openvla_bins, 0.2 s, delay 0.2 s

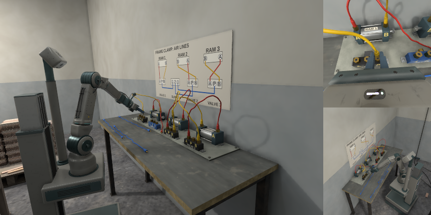R -162 36 1535, 71 49 51, 50 16 -85, 14. Base. Camera 429, -4 -98 -20

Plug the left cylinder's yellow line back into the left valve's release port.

129 132 129 128 128 128 0 128 128 128
